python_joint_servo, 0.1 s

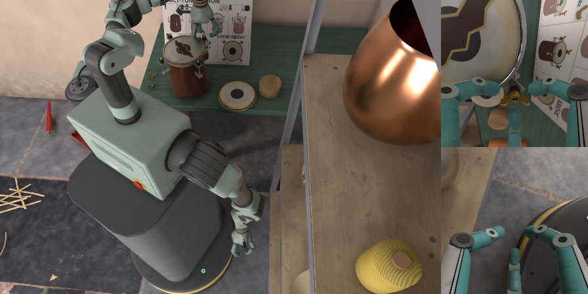R joints 17 20 -108 39 -135 47 117, 88 -314 333, -34 -25 -91, -28 95 -15, 36, tips 0 -26 146, 22 13 147, -22 13 147. L joints 97 28 -90 66 -126 118 57, 614 216 991, -1 0 -100, 51 86 0, 45, tips 0 30 133, 27 -15 132, -27 -15 133. Torso joints 337. Base. Camera -223 -482 1839, 42 33 -85, 56 -83 -4
right.servo_j([0.294, 0.342, -1.892, 0.678, -2.349, 0.815, 2.042])
right.gripper.move(0.036)
right.move_thumb(0.000, -0.026, 0.146)
right.move_index(0.022, 0.013, 0.147)
right.move_middle(-0.022, 0.013, 0.147)
left.servo_j([1.689, 0.488, -1.570, 1.147, -2.193, 2.057, 1.003])
left.gripper.move(0.045)
left.move_thumb(0.000, 0.030, 0.133)
left.move_index(0.027, -0.015, 0.132)
left.move_middle(-0.027, -0.015, 0.133)
torso.move(0.337)
base.move(0.000, 0.000, 0.000)

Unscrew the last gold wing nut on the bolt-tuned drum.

right.move_thumb(0.000, -0.026, 0.147)
right.move_index(0.023, 0.013, 0.147)
left.servo_j([1.719, 0.490, -1.632, 1.152, -2.126, 2.006, 0.394])
left.move_middle(-0.027, -0.015, 0.132)
